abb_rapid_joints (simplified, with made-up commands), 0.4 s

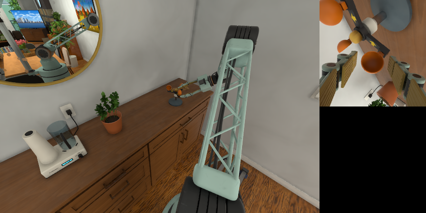R joints 68 60 78 -119 -76 0, 623 -703 167, 72 49 -50, -69 41 -59, 70. Torso joints 250. Camera 42 149 778, 56 -56 -61, -70 -71 0
MoveAbsJ [67.9,59.8,77.5,-119.2,-75.9,0.3], v10, fine, tool0;
g_MoveTo 70.0;
Set_torso [250.3];

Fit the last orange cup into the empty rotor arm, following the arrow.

MoveAbsJ [68.2,59.3,77.4,-119.5,-76.3,0.7], v10, fine, tool0;
